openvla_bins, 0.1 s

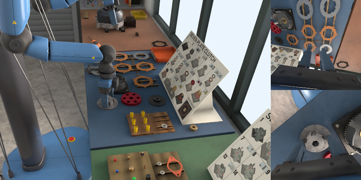R -123 42 1117, -4 82 57, 22 -55 81, 66. L -111 -356 1318, 20 89 42, -3 -42 91, 28. Base. Camera 697, 4 -82 -57

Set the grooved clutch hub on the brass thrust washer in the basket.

128 128 128 128 127 128 70 128 128 128 128 128 128 76 128 128 128
